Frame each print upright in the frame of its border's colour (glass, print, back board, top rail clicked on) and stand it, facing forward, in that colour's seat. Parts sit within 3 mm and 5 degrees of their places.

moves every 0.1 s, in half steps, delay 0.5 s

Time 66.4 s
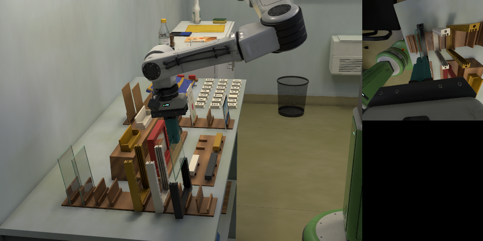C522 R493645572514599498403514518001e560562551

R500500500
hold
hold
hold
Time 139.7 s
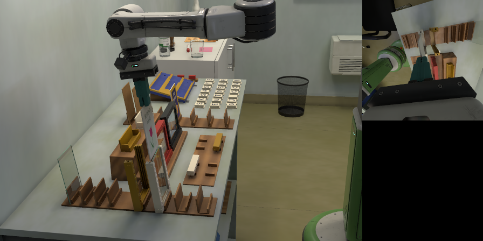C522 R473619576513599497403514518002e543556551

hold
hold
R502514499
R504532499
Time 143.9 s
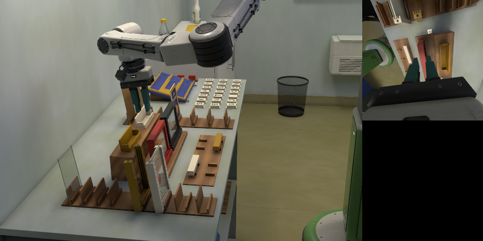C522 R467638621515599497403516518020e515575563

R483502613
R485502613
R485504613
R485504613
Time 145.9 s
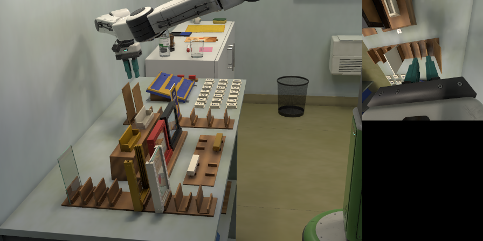C522 R450647739515599496403516518020e470579664

R502512499
hold
hold
hold
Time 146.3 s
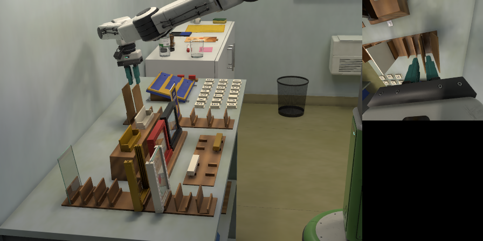C522 R450656746514599497403515518020e473581673

R499498498500500500496
hold
hold
R500500500500500500496
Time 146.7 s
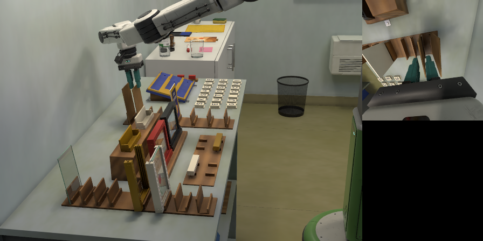C522 R451659746514599498403514518020e474583673

hold
R501500502500500500497
hold
R502498499500500500497
hold
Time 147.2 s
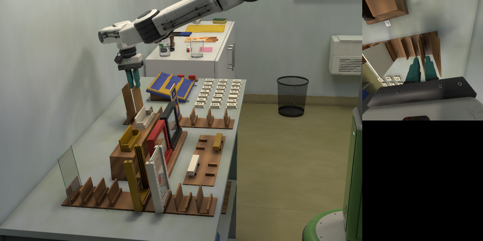C522 R450659746514599498403514518012e474583673

R499500498500500500497
R500500500
hold
R500494500500500500505
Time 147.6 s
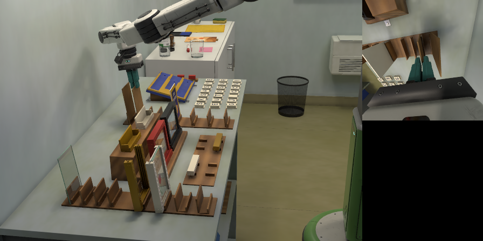C522 R450659746514599498403514518004e474583673

R498484501
R495468498
R495452493
R497440475
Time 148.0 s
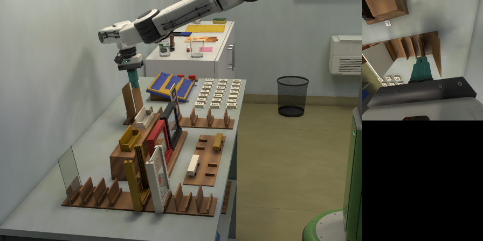C522 R450659746514599498403514518002e474583673

R498432449e470476437
R502430426
R506434414
R507440405
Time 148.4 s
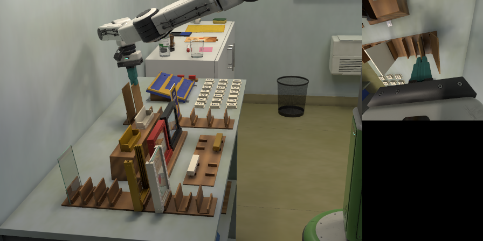C522 R450655745514599498403514518002e473582672

R507446401
R508450398e494488400
R510454398e500486399
R511458393e508490398
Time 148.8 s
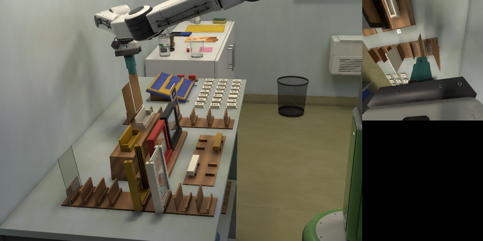C522 R450641734514599498403514518002e468578659

R513464392e515488398
R513466392e515468398
R512468391e521464398
R512470391e530470399
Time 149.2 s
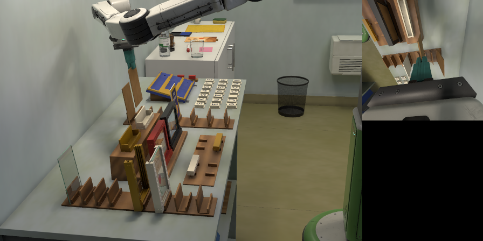C522 R452630713514599498403514518002e466576638

R512474391e534458399
R512476391e541456401
R512476391e552472405
R512478391e560484411
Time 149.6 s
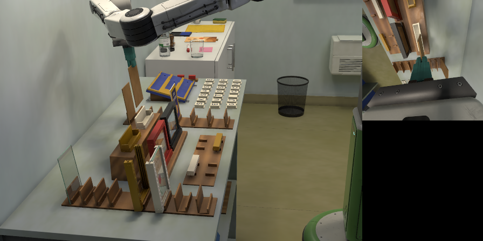C522 R454622691513599498403514518002e469572616

R512480391e564482416
R514482390498500501500e571480417
R514482390e573468423
R511482389e578478430
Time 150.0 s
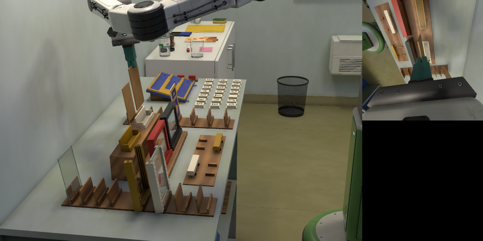C522 R457616667514599498403514518002e476564594

R512482391e583494436
R514484390
R514486390
R514488390
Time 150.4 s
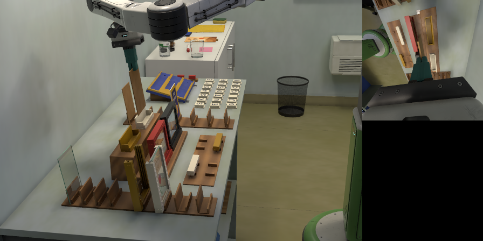C522 R460613644513599498403514518002e490560576

R514490390e583480460
R516494389e579464466
R516500389e575460472
R515508394e571474477
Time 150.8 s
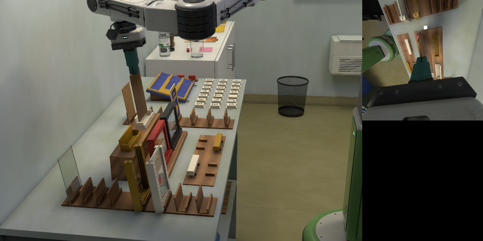C522 R463609621514599498403514518002e508557562

R515518404e561498485
R515530426e548512490
R512540453e530514495
R508540476
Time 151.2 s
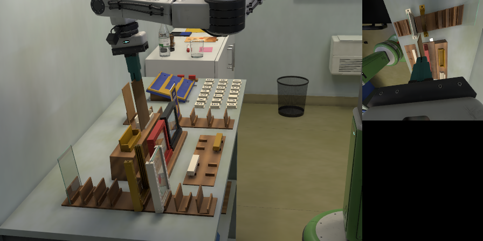C522 R466608597514599498403514518002e525553554

R505528492
R504518499
hold
R500502500
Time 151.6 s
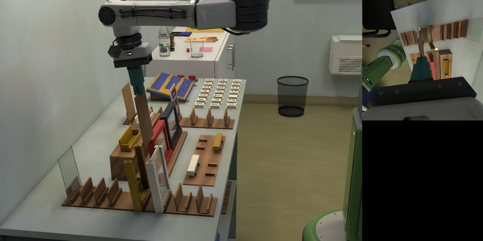C522 R470613579514599498403514518002e538551551

hold
hold
R503498501
R505498502
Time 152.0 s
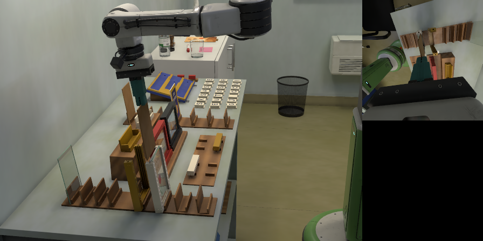C522 R471618577514599497403514518002e540554551

hold
R502500499
R500504500
R502508499
R503508501
R503508501
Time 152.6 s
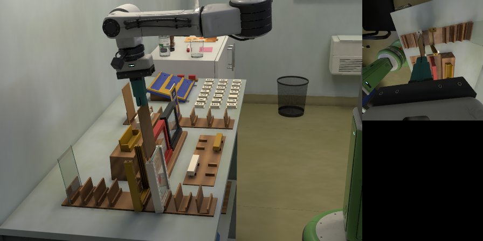C522 R471618577514599497403514518002e540554551

hold
hold
hold
R502514499
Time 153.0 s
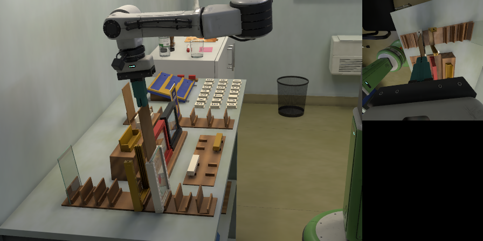C522 R471619577514599497403514518002e541555551

R504532499
R507554497
R510570498
R510576498
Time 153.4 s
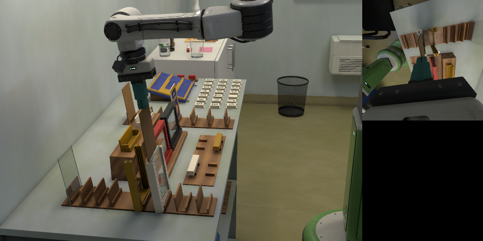C522 R472620577514599497403514518002e541556551

R510578498e509538507
R510576498e507536508
R510574498e507536508
R508558499e507532508
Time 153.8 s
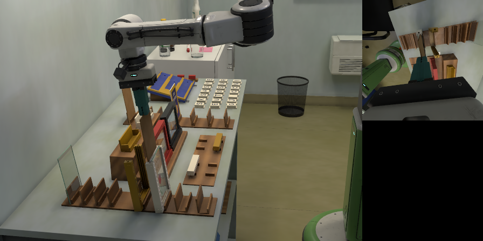C522 R472627577514599497403514518002e542559551

R506540498e507522506
R504524499e503510503
R502514499
hold
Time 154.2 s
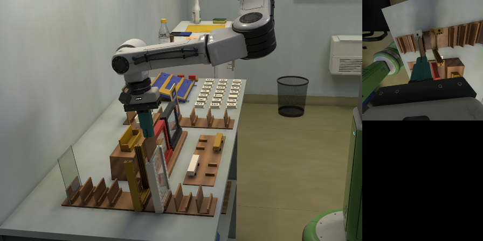C522 R474643576514599497403514518002e543568553

hold
hold
R500500500500500500540
R500500500500500500540
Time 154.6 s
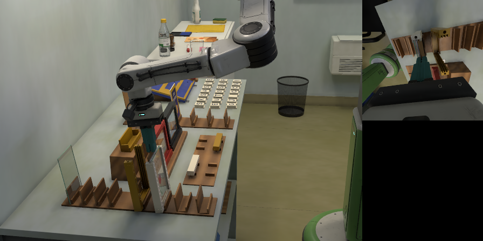C522 R476653576514599497403514518002e544573554

R501498502500500500540
R501498502500500500540
R500498500500500500540
hold
R500500500
hold
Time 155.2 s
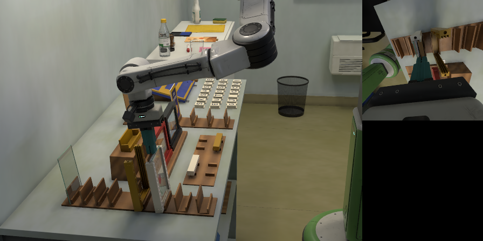C522 R476654576514599498403514518002e544573554

hold
hold
R500494500
R498484501
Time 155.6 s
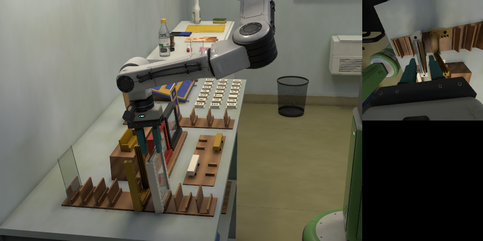C522 R476654576514599498403514518038e544573554

R500472504
R501460515
R511456530501500502500
R523464549
R534484566501500502500
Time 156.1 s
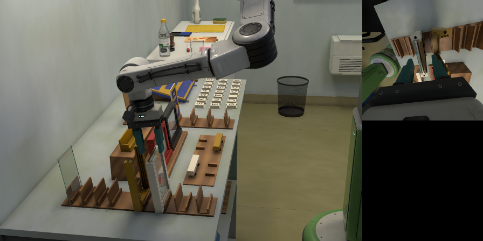C522 R476654576514599498403514518046e544573554

R542508578501500504500
R548530582502500506500e520528507
R550548581502500506500
R550560580502500506500
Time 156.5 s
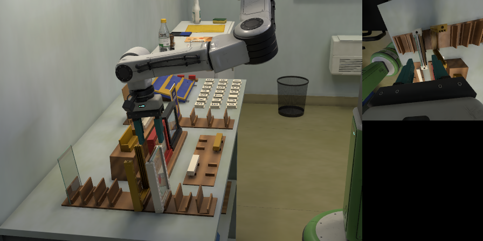C522 R476646579513599498403513518046e545570553

R550566575501500508500
R549568573501500508500
R549570571503500507500
R545574568502500506500
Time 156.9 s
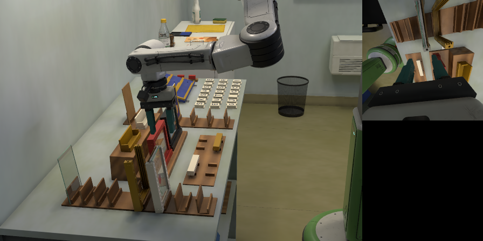C522 R485647595510599498402510518046e548573554

R544576565502500506500
R538574554e516552530
R528566539501500502500e513544527
R516554524e506530521
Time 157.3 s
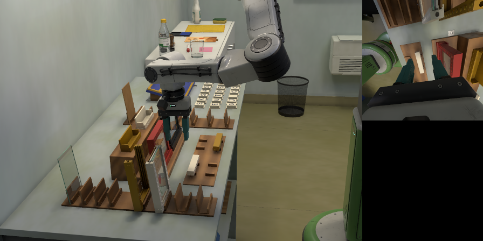C522 R494659609505600499402505518046e553584558

R509536512
R503520503
hold
hold
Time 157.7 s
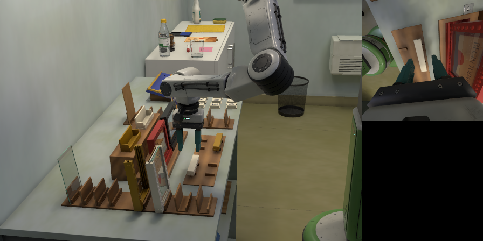C522 R504677624501600500402501518046e556595564

hold
R499510498
R499520498
R500526500
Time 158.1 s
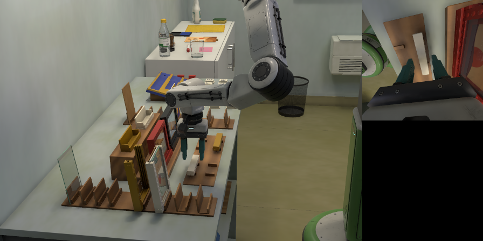C522 R506685628500600500402500518046e557600568

R500526500
R500520500
R502512499
R502506499
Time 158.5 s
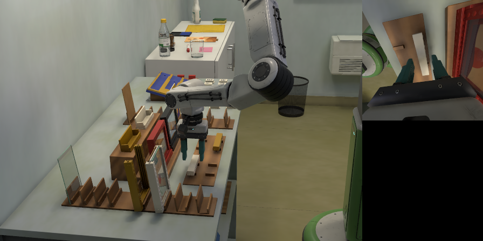C522 R506686628500600500402500518046e557600568

R500502500
hold
hold
R500500500500500500460
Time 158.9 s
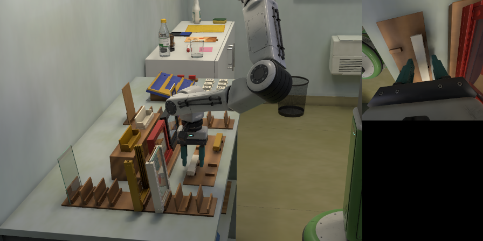C522 R506692628501600500402500518046e556602569

R500500500500500500460
R500498500500500500460
hold
R500500500500500500460
R500500500500500500464
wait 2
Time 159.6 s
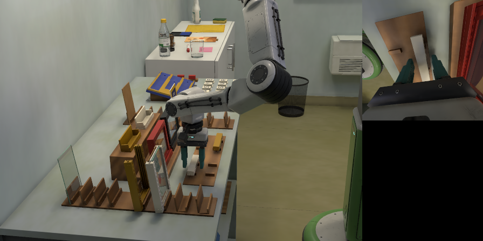C522 R506692627501600500402500518046e556602569

R500494500
R500484500
R499468496e508492493
R494450489
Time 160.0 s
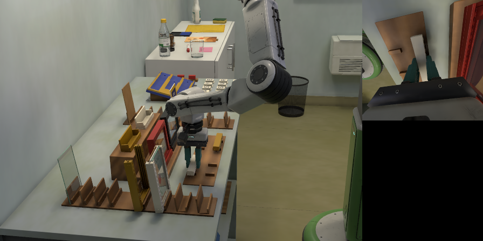C522 R506692627501600500402500518022e556602569

R487432477
R478418459499500496500
R471414447e492448469
R466416440498500494500e493448471
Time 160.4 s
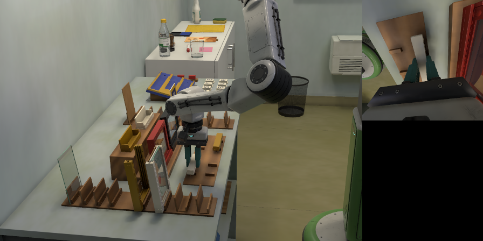C522 R506691628500600500402500518021e556601569

R463418437500500494500
R462420433499500492500
R462424429497500493500
R462426429497500493500
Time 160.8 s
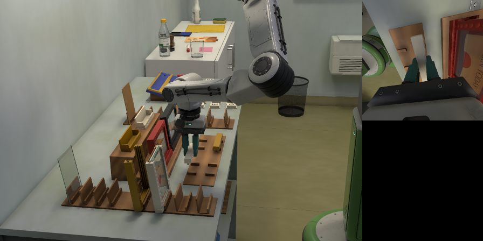C522 R503677623501600500402501518021e556594564

R461432425497500493500
R459440419500500494500
R461456419500500494500
R465480419
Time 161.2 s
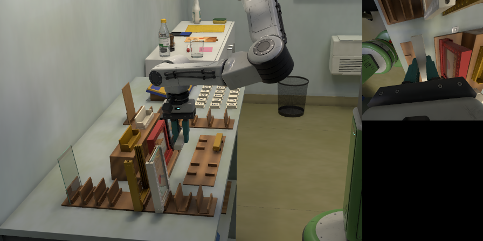C522 R496660609506600499402506518021e554582557

R472504427
R479524439497500499500
R489530459
R497528480
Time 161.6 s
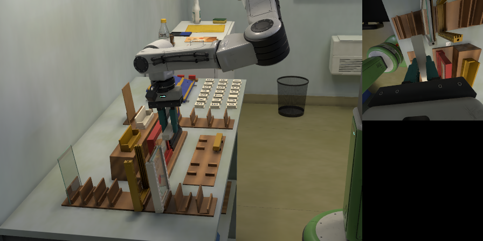C522 R488645593511599498402511518021e551570553

R501518491
hold
hold
hold
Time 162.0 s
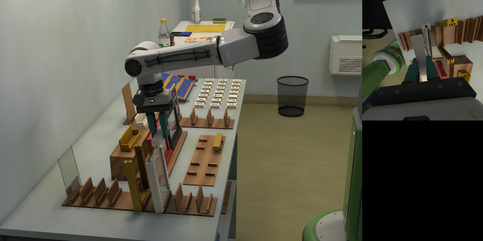C522 R482645578514599498403514518021e550567552

R488504502
R478508504
R477510507
R482508505
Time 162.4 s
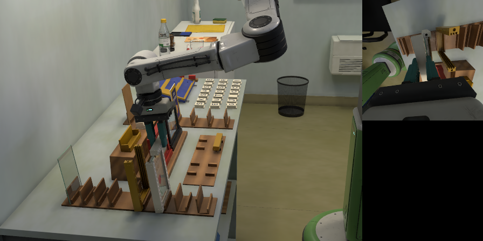C522 R481649575514599497403514518021e549569553

R490508502
R496508500
R500508500
R503508501
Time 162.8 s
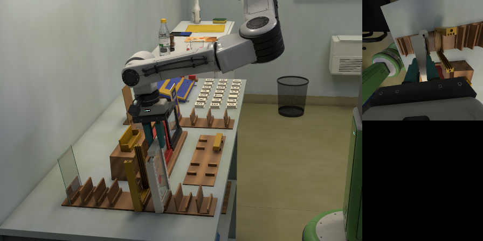C522 R479650575514599497403514518021e547570553

R503508501
R502508499
R502506499
R502504499
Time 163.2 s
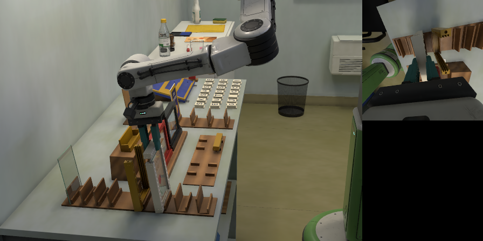C522 R476652576514599497403514518021e544571554

hold
hold
R500500500
hold
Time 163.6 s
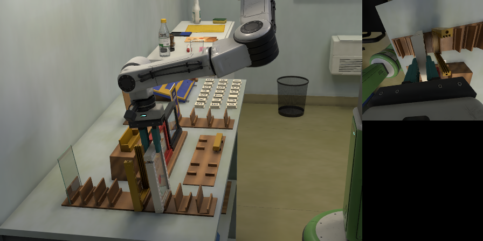C522 R477654576514599497403514518021e545572554

hold
R500504500
R503510501
R503514501
R502520499
R504526500
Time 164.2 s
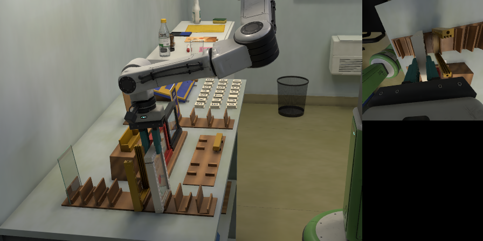C522 R477654576514599497403514518021e545573554

R506530500
R506532500
R508534499
hold
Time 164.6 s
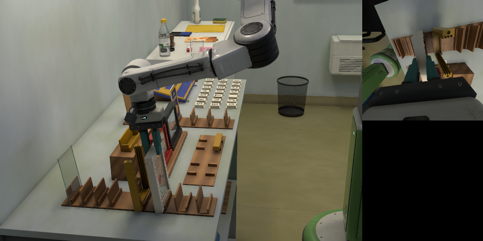C522 R477655576514599498403514518021e545573554

hold
R504518500
R500504500
R498492501500500500500
R498478501
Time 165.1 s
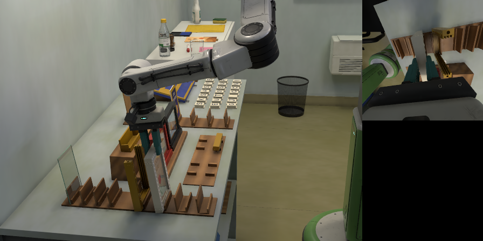C522 R477655576513599497403514518021e545574554

R500466504
R501462513
R505454526
R510440543e495466491
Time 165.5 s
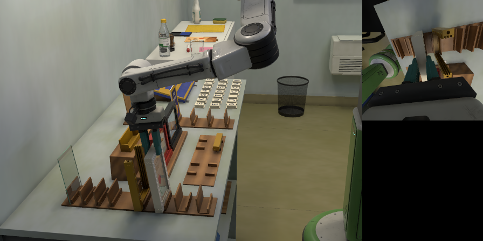C522 R477655576514599497403514518021e545574554

R515428561
R514422576
R512424587
R509428591
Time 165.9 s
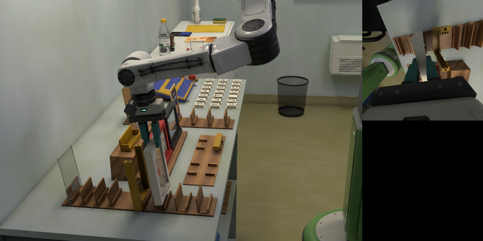C522 R477649578513599497403513518021e545571554

R502436595
R496444602
R489454607e410490521
R484462609
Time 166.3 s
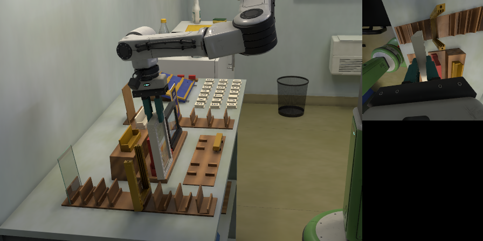C522 R479634591513599497403513518021e543565552

R479468608501500502500
R474476611
R472482611
R470486612e395502572
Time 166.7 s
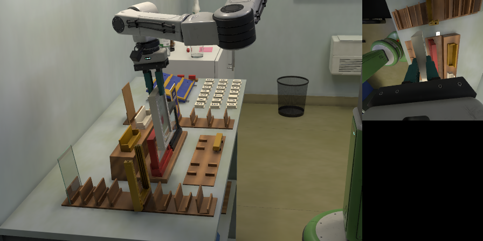C522 R479622609513599497403513518021e531562554

R467490611e401498578
R467492611e409500586
R467494611e416498590
R469500610e426500592
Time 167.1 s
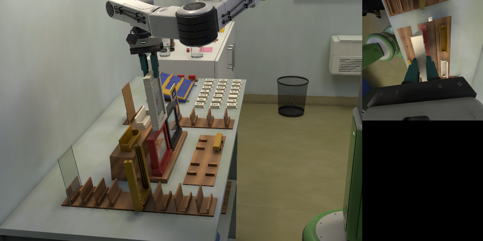C522 R474615635512599497402512518021e509561563

R470512608503500501500e437506594
R474526600
R480540578
R489546556
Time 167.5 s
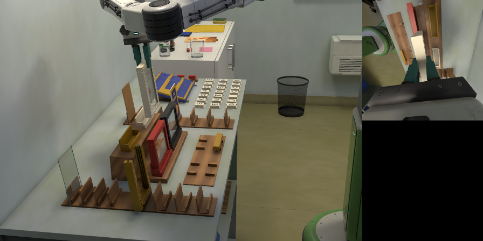C522 R467613659512599497402513518021e487561580

R496540529
R500528511
R500512500
R502502499
